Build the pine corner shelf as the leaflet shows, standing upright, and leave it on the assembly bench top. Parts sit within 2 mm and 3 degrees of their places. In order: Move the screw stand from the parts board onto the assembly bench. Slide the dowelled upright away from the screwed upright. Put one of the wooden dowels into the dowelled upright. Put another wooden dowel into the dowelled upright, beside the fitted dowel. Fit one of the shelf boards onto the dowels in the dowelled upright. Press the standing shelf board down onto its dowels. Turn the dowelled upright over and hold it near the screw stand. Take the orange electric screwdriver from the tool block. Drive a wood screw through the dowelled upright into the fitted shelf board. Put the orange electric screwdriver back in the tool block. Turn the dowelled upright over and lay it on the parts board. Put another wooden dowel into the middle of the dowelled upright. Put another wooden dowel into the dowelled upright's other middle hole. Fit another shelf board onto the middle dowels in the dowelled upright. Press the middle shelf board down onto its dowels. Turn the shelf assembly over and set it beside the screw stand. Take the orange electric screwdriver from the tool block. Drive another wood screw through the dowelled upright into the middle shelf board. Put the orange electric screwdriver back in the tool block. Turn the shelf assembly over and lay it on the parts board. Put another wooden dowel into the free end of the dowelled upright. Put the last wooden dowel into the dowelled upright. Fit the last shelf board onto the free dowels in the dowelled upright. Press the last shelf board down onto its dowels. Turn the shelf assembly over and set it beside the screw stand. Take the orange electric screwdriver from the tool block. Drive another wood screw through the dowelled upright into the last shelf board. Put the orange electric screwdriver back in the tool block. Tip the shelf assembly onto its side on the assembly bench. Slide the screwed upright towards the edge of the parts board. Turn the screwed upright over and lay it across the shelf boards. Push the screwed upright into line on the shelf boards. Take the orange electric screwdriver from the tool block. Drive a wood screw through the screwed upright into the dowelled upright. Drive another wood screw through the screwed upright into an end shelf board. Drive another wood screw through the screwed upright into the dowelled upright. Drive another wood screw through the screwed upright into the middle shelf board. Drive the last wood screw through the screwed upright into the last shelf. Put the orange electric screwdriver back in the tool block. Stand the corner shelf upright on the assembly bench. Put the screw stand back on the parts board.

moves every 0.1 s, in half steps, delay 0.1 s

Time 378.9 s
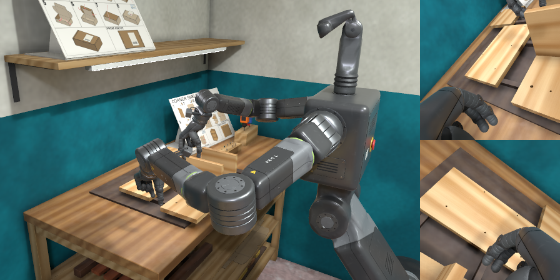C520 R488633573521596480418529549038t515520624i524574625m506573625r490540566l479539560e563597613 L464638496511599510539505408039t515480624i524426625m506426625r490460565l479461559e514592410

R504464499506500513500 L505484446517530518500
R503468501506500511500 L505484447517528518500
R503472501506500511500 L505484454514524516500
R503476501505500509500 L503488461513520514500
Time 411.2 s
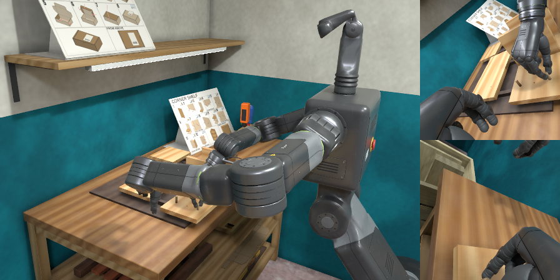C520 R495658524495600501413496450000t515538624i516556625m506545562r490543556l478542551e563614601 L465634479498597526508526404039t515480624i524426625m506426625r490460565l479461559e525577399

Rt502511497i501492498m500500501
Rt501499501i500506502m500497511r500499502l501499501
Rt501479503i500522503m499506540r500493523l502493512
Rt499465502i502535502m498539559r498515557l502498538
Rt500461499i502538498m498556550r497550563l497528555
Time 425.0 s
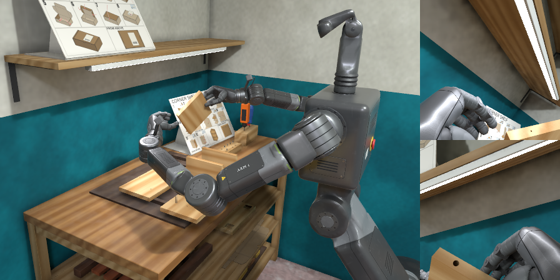C520 R497591613426541446433463564010t516530624i521556625m504556625r488555621l474554609e623599643 L467602581564504577571534439034t515478624i521429625m504429625r487428622l473426609e502622471

R501496497
L501498496
hold
L501496496
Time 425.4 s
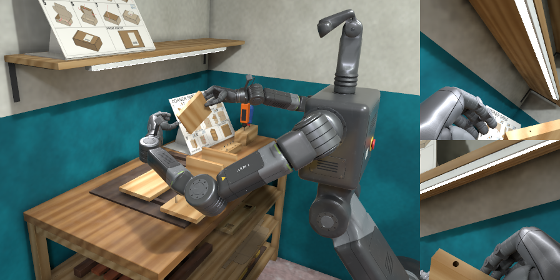C520 R497591613426541446433463564010t516530624i521556625m504556625r488555621l473555609e623599643 L467602581564504577571534439034t515478624i521429625m504429625r487428622l473426609e502622471

hold
hold
hold
L510510518504504492500
L520520540506510487500
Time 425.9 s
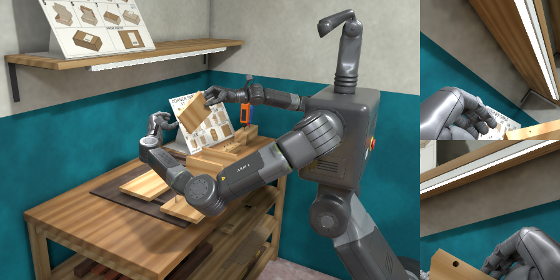C520 R497591613426541446433463564010t516530624i521556625m504556625r488555621l473555609e623599643 L467602581564504577571534439034t515478624i521429625m504429625r487428622l473426609e502622471

L531522553506510485500
L535510553505508490500e521516554
L543502551e521516543
L547496545
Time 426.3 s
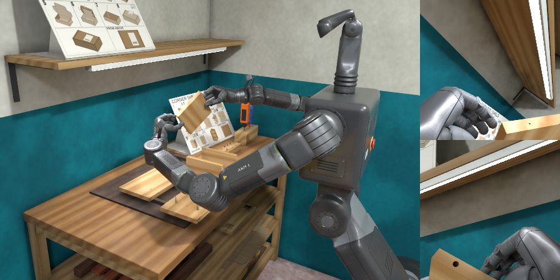C520 R497591613426541446433463564010t516530624i521556625m504556625r488555621l473555609e623599643 L472605591568495573570531436034t515478624i521429625m504429625r487428622l473426609e505625481

L542494536
L533496529
L518496517
hold
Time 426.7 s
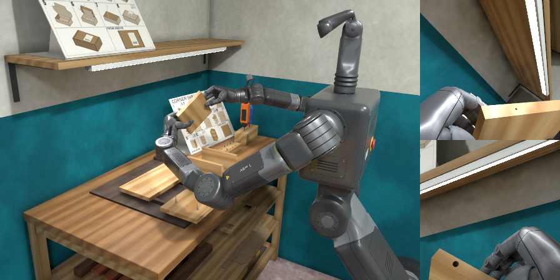C520 R498591613426541446433463564010t516530624i521556625m504556625r488555621l473555609e623599643 L481605600569495572570530435034t515478624i521429625m504429625r487428622l473426609e508627487

hold
hold
hold
hold
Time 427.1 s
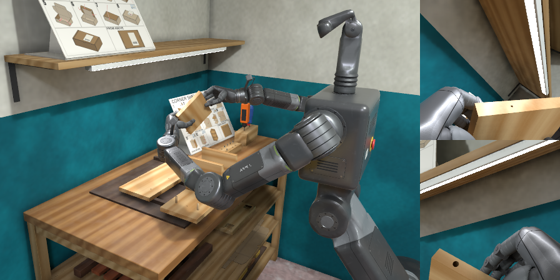C520 R497591613426541446433463564010t516530624i521556625m504556625r488555621l473555609e623599643 L482605601569495572570530435034t515478624i521429625m504429625r487428622l473426609e509627487

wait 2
Ri499484493m501497499r501497499l499500500 Lt500494500i500504500m500505500r500506500l500505500
hold
Lt500494500i500504500m500505500r500506500
L501498496t500495500i500504500m500505500r500506500l500505500
Lt500496500i500504500m500505500r500506500l500505500
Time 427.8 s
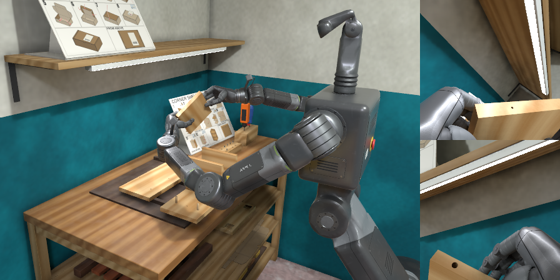C520 R497591613426541446433463564011t516530624i523555625m505556625r488555621l472555609e623599643 L481605601569495572570530436024t515472624i521433625m504434625r487434622l473431609e509627487

Rm500498499l501499500 Lt500496500i500504500m500505500r500506500l500505500
Lt500496500i500504500m500505500r500506500l500505500
Lt500498500i500504500m500505500r500501500l500505500
Lt500500499i500504500m500501500r500500499l500505500
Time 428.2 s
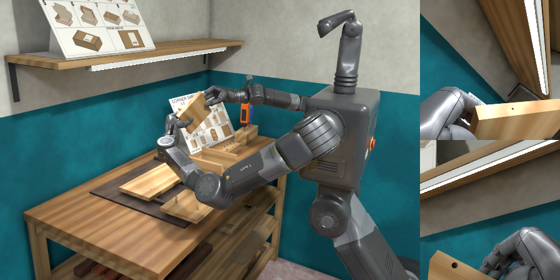C520 R497591613426541446433463564011t516530624i523555625m505556625r488555621l473555609e623599643 L481605601569495572570530436015t515469625i521438625m504439626r487440622l473437609e509627487

Lt500500499i500504500l500505500
L501496497i500505500l500505500
Lt500494499i500501499m500503499l500503500
Lt501485496i500504498m500505498r500501500l500501500
